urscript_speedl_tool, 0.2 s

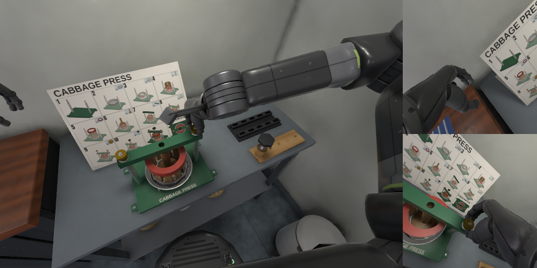R -14 377 321, -1 100 1, -41 -1 91, 19, tips 9 31 124, 24 64 125, 7 66 125, -10 43 56, -22 42 51. L -517 319 323, 1 100 0, 23 0 -97, 45, tips 16 -17 125, 24 -77 126, 7 -77 126, -10 -40 66, -22 -39 59. Base. Head -9 49. Camera 576, 1 78 62, 100 -1 0

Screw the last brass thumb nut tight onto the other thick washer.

speedl(in_tool([0.003, 0.002, 0.001, 0.01, -0.04, 0.22]), a=5) # right
rq_move(244) # right
set_thumb([0.000, 0.000, 0.000]) # right
set_index([0.000, 0.000, 0.000]) # right
set_middle([0.000, 0.000, 0.000]) # right
set_ring([0.000, 0.000, 0.000]) # right
set_little([0.000, 0.000, 0.000]) # right
speedl(in_tool([0.000, 0.000, 0.000, 0.00, 0.00, 0.00]), a=5) # left
rq_move(136) # left
set_thumb([0.000, 0.000, 0.000]) # left
set_index([0.000, 0.000, 0.000]) # left
set_middle([0.000, 0.000, 0.000]) # left
set_ring([0.000, 0.000, 0.000]) # left
set_little([0.000, 0.000, 0.000]) # left
set_base([0.000, 0.000, 0.00])
set_head([0.00, 0.00])
